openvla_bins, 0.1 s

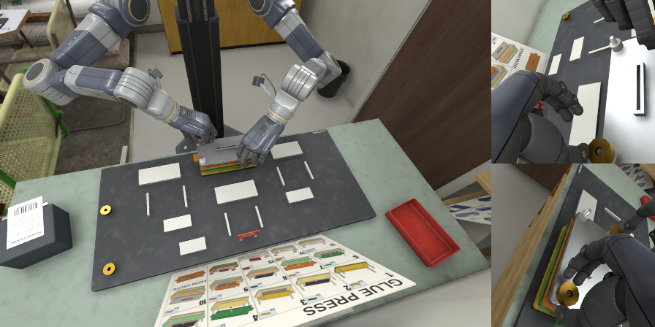R -142 -76 688, -5 53 84, 99 -9 12, 31, tips 15 23 125, 23 70 125, 7 70 125, -10 40 66, -21 39 60. L 15 -19 654, -10 59 80, 70 -53 48, 33, tips 13 -22 124, 24 -70 125, 6 -70 126, -10 -40 66, -21 -39 59. Base. Camera 654, 5 -53 -84

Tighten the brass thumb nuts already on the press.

128 128 128 128 128 128 83 128 128 128 128 128 128 128 128 128 128 128 128 128 128 128 123 124 130 128 128 128 76 128 128 128 128 128 128 128 128 128 128 128 128 128 128 128 128 128 128
